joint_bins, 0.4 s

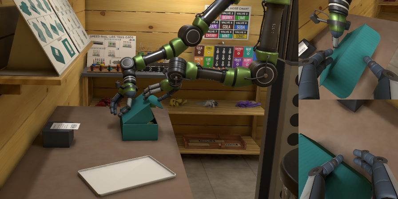R joints -10 38 32 47 -76 29, 687 -1 885, 42 31 -85, 68 -73 7, 23, tips 0 -20 145, 12 20 147, -12 20 146. L joints -5 -3 100 47 -92 19, 525 41 974, 61 -49 -62, -77 -56 -32, 75, tips 0 47 146, 12 -45 147, -12 -45 147. Torso joints 766. Base. Camera 646 1706 1422, -6 -96 -27, -100 5 3

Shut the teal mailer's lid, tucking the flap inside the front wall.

128 129 125 128 129 127 52 128 127 128 128 128 128 128 128 128 128 126 110 128 160 94 150 128 127 127 128 128 128 128 128 128 128 128 128 128
